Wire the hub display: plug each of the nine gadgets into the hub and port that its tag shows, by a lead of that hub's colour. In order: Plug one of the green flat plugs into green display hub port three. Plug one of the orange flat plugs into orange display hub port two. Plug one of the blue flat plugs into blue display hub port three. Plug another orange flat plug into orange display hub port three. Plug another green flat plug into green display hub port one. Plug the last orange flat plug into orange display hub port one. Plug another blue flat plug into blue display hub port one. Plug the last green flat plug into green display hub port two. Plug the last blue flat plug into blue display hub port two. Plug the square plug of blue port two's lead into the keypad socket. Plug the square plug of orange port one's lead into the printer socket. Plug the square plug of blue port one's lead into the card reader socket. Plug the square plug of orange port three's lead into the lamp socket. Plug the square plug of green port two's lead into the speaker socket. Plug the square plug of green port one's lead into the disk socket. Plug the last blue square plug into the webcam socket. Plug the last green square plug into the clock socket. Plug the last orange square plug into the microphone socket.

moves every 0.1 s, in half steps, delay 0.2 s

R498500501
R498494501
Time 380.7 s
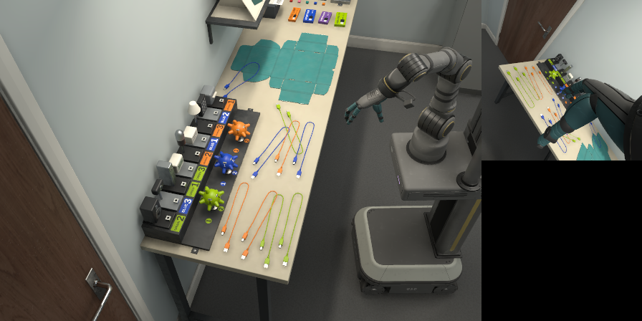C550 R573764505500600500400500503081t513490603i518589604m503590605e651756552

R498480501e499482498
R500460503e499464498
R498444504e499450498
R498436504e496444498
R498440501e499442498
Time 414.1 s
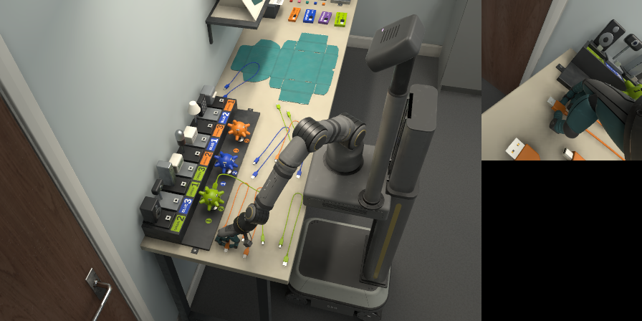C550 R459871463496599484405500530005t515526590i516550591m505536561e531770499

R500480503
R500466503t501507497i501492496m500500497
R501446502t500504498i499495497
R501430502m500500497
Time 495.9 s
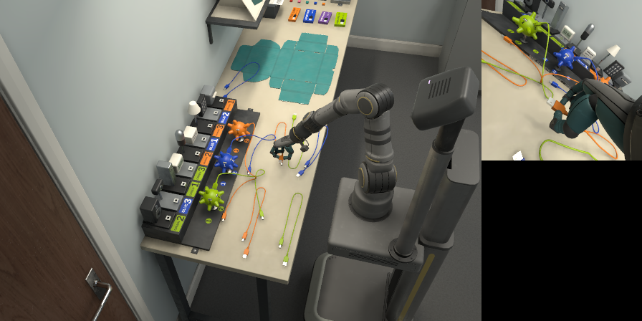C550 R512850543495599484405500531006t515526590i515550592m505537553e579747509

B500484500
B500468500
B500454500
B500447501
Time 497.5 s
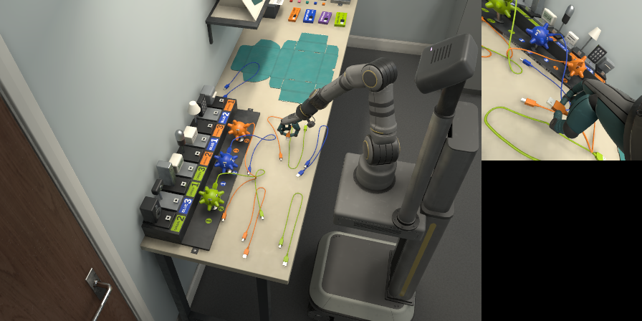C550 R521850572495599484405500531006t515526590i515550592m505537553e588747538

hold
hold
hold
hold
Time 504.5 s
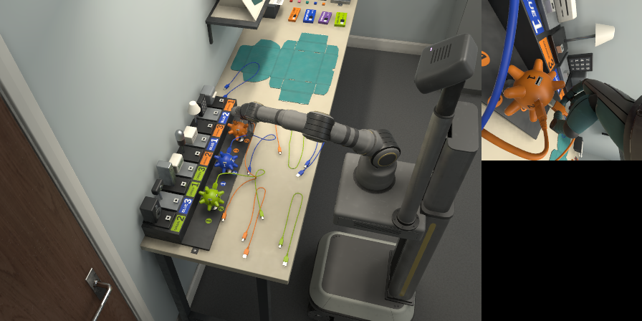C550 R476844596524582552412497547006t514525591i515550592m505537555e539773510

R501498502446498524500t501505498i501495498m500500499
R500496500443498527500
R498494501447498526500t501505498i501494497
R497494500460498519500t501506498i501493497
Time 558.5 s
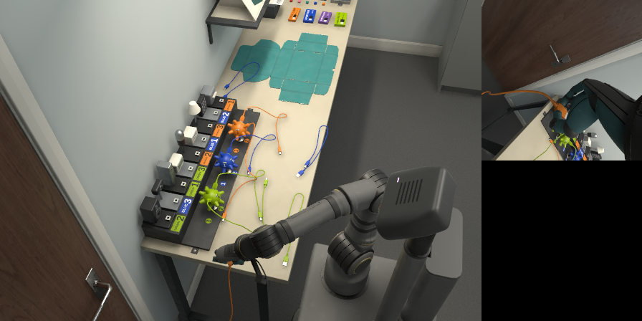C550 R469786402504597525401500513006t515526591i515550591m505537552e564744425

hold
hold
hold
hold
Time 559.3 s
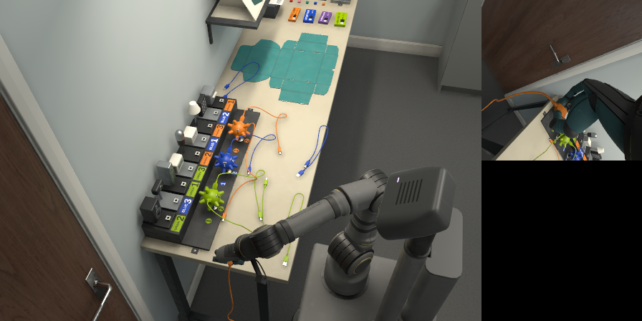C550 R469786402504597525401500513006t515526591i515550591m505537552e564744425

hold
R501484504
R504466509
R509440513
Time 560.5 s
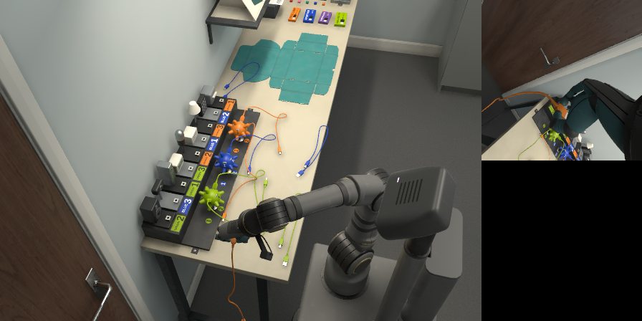C550 R473764407503597525401500513006t515526591i515550591m505537552e565744426

R537438572t501511495i502489493
R541448577t501512495
R543456583e525510524
R544460584
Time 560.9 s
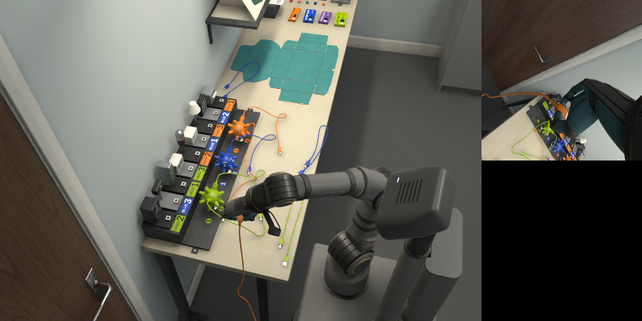C550 R479752416503597525401500513006t514526591i515550591m505537552e567744427

R544464584
R537470572
R527478554
R515486534
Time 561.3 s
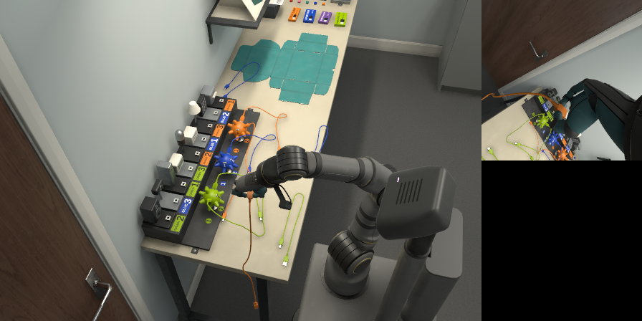C550 R486745429503597525401500513006t514526591i515550591m505537552e571746431

hold
hold
Rt501508496i501492495
Rt501505498i501494497
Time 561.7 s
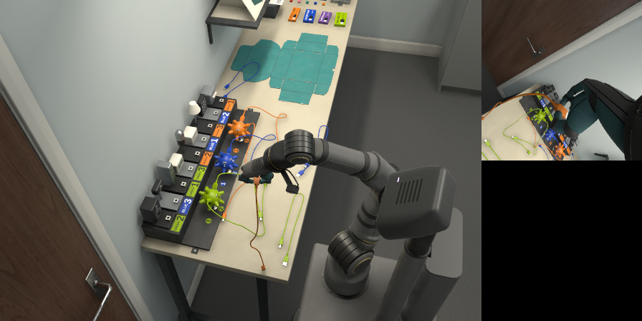C550 R489743435503597525401500513006t514526591i515550591m505537552e573747432

hold
R498500501
hold
hold
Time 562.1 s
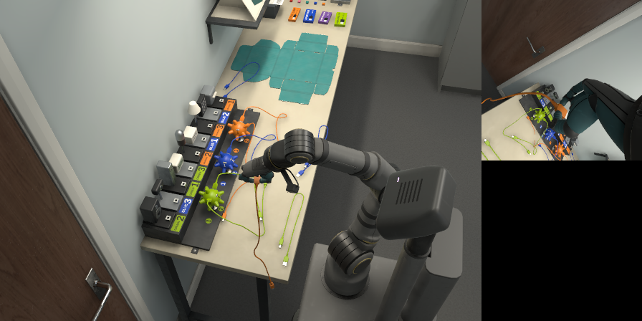C550 R489742436503597525401500513006t514525591i515550591m505537552e573747432

hold
hold
hold
hold
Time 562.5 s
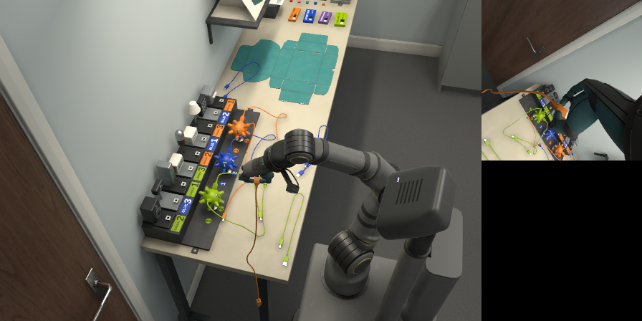C550 R489742436503597525401500513006t514525591i515550591m505537552e573747432

hold
hold
hold
hold
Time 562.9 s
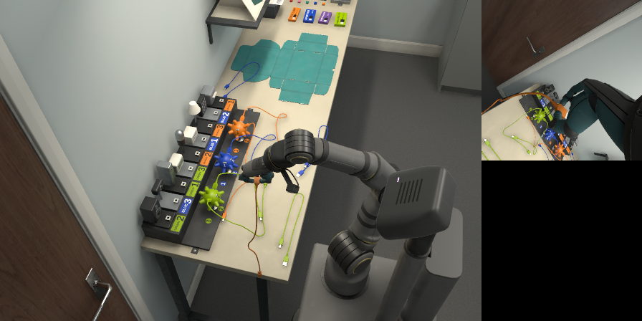C550 R489742436503597525401500513006t514525591i515550591m505537552e573747432

hold
hold
hold
hold
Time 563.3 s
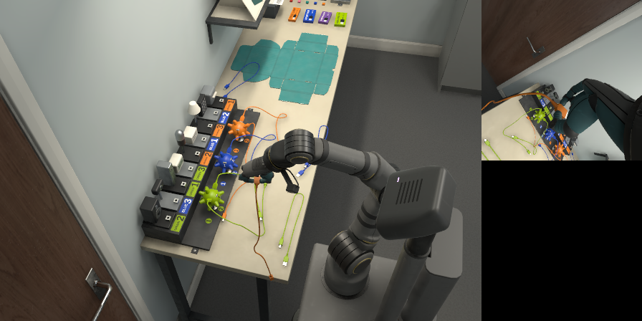C550 R489742436503597525401500513006t514525591i515550591m505537552e573747432

hold
hold
hold
hold
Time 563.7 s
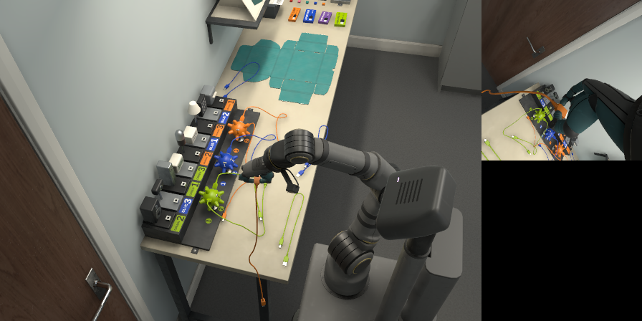C550 R489742436503597525401500513006t514525591i515550591m505537552e573747432

hold
hold
hold
hold
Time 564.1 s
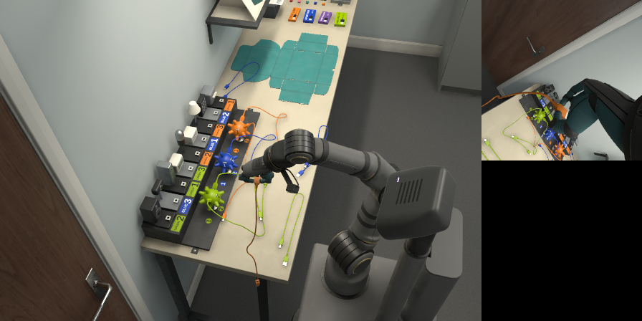C550 R489742436503597525401500513006t514525591i515550591m505537552e573747432

hold
hold
hold
hold
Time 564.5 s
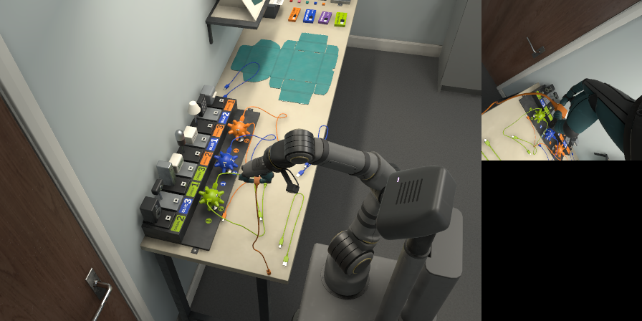C550 R489742436503597525401500513006t514525591i515550591m505537552e573747432

hold
hold
hold
hold
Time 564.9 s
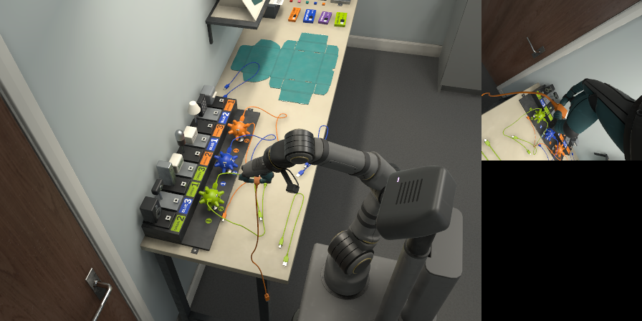C550 R489742436503597525401500513006t514525591i515550591m505537552e573747432

hold
hold
hold
hold
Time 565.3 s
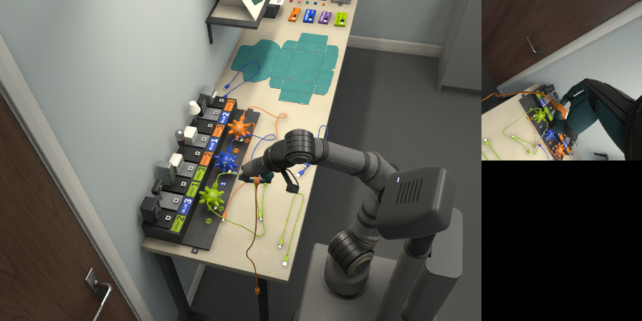C550 R489742436503597525401500513006t514525591i515550591m505537552e573747432

hold
hold
hold
hold
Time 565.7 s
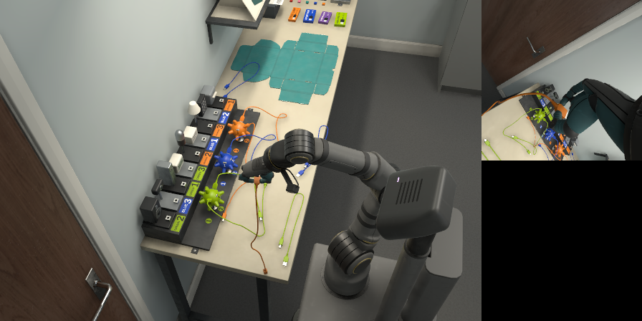C550 R489742436503597525401500513006t514525591i515550591m505537552e573747432

hold
hold
hold
hold
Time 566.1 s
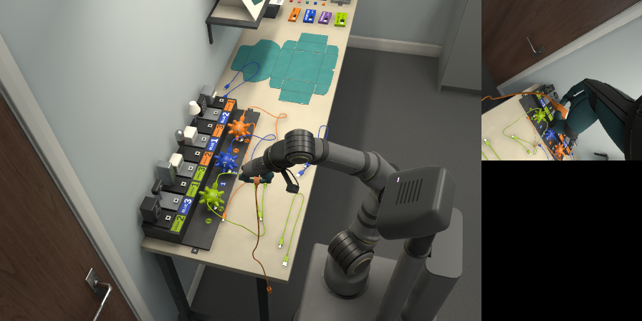C550 R489742436503597525401500513006t514525591i515550591m505537552e573747432

hold
hold
hold
hold
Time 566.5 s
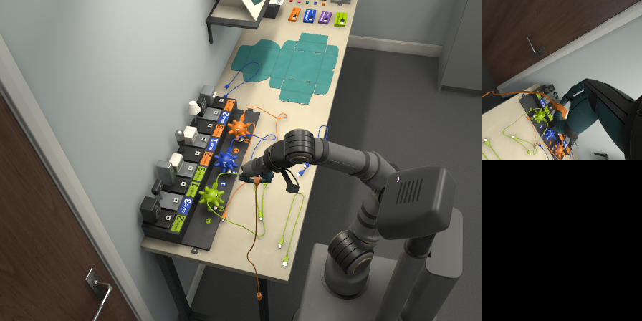C550 R489742436503597525401500513006t514525591i515550591m505537552e573747432

hold
hold
hold
hold
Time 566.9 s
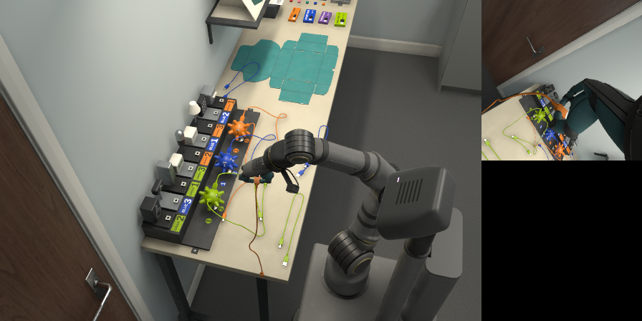C550 R489742436503597525401500513006t514525591i515550591m505537552e573747432

Rt502506498i501495498
hold
hold
hold
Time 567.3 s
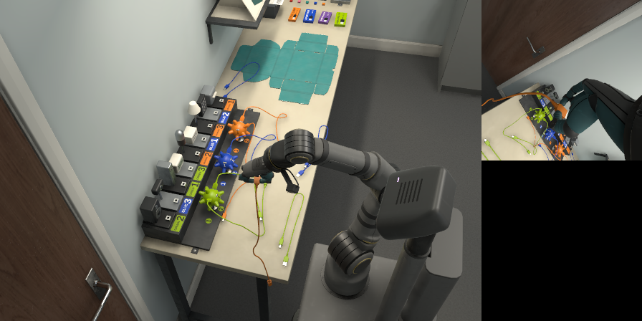C550 R489742436503597525401500513006t515525591i515550591m505537552e573747432

hold
hold
hold
hold
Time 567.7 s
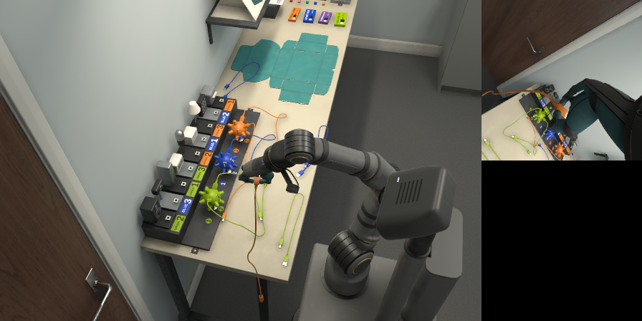C550 R489742436503597525401500513006t516526591i516550592m505537552e573747432

hold
hold
hold
R500498503
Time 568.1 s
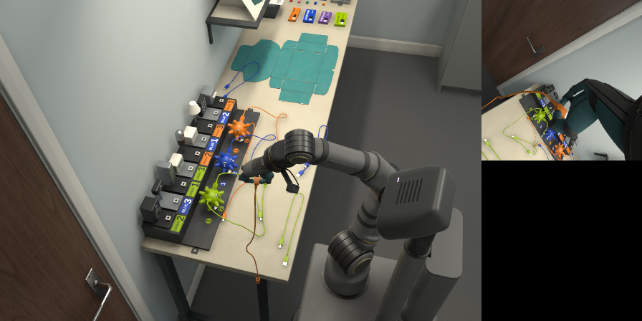C550 R489742436503597525401500513006t516526591i516550592m505537552e573747432

R497488507
R497478512
R496468515
R495466516
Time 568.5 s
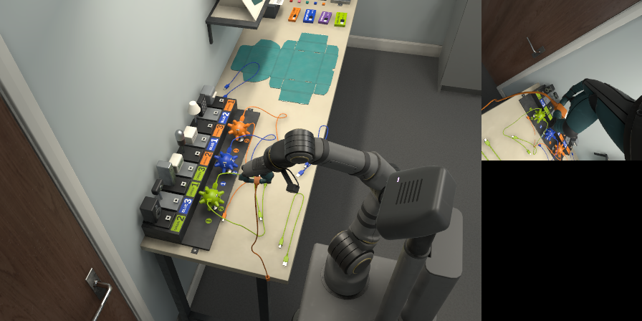C550 R490742436503597525401500513006t516526591i516550592m505537552e573747432

R497472512
R497480510
hold
hold
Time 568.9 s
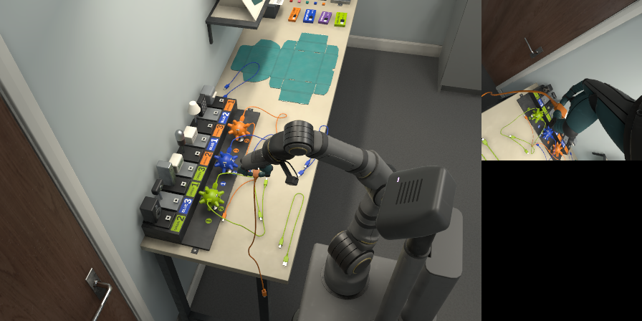C550 R489737438503597525401500513006t516526591i516550592m505537552e570746430

hold
hold
hold
hold
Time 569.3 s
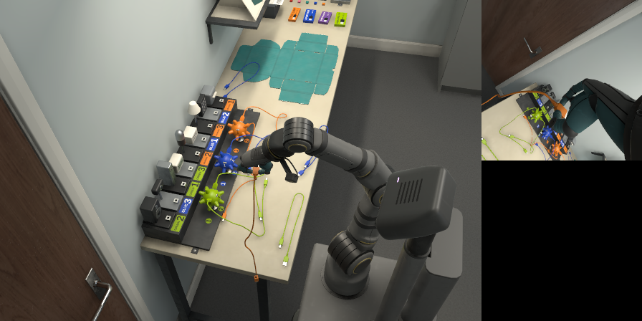C550 R489736438504597525401500513006t516526591i516550592m505537552e569745430

Rt499505498 B500498500
B500493500
B500486500
B500479500
